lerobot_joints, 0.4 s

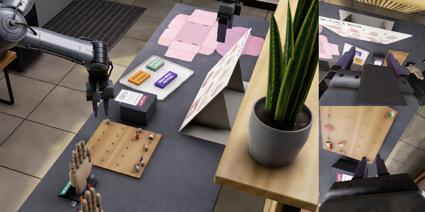R joints -1 69 -45 118 -57 -39 -8, 223 -344 122, 0 0 -100, -84 -54 0, 27. L joints 44 -20 -25 66 10 -114 22, 575 -54 377, 0 0 -100, 0 -100 0, 94. Torso joints 630. Base. Camera 821 -1441 1163, -25 73 -63, 94 35 3
{"right_j1.pos": -0.8, "right_j2.pos": 69.2, "right_j3.pos": -45.2, "right_j4.pos": 118.2, "right_j5.pos": -56.7, "right_j6.pos": -39.1, "right_j7.pos": -8.1, "right_grip.pos": 29, "left_j1.pos": 44.3, "left_j2.pos": -19.9, "left_j3.pos": -24.8, "left_j4.pos": 66.2, "left_j5.pos": 10.0, "left_j6.pos": -114.1, "left_j7.pos": 22.0, "left_grip.pos": 100, "t1.pos": 630.3, "forward.pos": 0.0, "left.pos": 0.0, "turn_left.pos": 0.0}

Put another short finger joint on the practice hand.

{"right_j1.pos": 0.4, "right_j2.pos": 57.9, "right_j3.pos": -50.5, "right_j4.pos": 112.9, "right_j5.pos": -54.2, "right_j6.pos": -47.8, "right_j7.pos": -17.2, "right_grip.pos": 29, "left_j1.pos": 44.3, "left_j2.pos": -20.0, "left_j3.pos": -24.8, "left_j4.pos": 66.1, "left_j5.pos": 10.1, "left_j6.pos": -114.0, "left_j7.pos": 22.0, "left_grip.pos": 100, "t1.pos": 630.4, "forward.pos": 0.0, "left.pos": 0.0, "turn_left.pos": 0.0}
